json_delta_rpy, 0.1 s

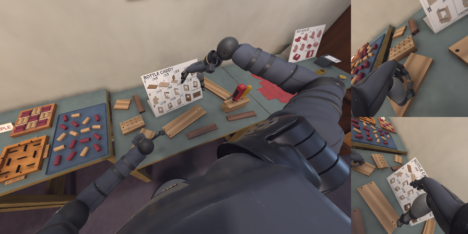R 471 -361 316, 0 0 -100, 88 48 0, 96, tips 15 -12 123, 21 106 124, 4 106 125, -13 107 122, -28 104 102. L 442 -19 24, 0 0 -100, -99 -16 0, 1, tips 17 -34 106, 19 -56 107, 7 -45 64, -10 -43 56, -22 -42 51. Base. Head -31 56. Camera 111 -37 721, 48 -29 -83, -52 -85 0

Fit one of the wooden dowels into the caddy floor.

{"left": {"grip": 0.07, "thumb": {"thumb_x": 0.0, "thumb_y": 1.2, "thumb_z": -0.1}, "index": {"index_x": 0.0, "index_y": -0.9, "index_z": 0.0}}}
